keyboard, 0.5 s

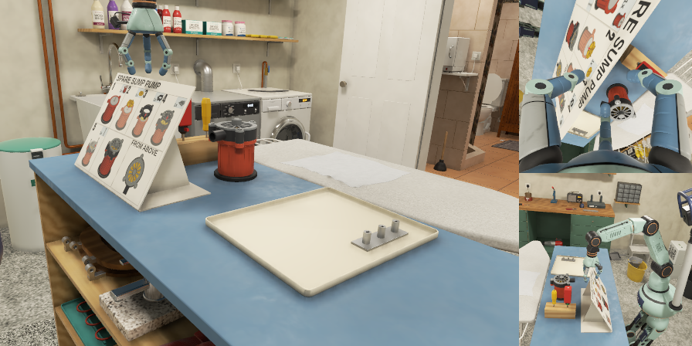R -294 71 1086, 0 100 1, 73 0 69, 69, tips 0 -42 146, 36 22 146, -37 21 146. Base. Camera 358, 1 31 95, 100 -4 0

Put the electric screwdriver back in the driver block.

esc
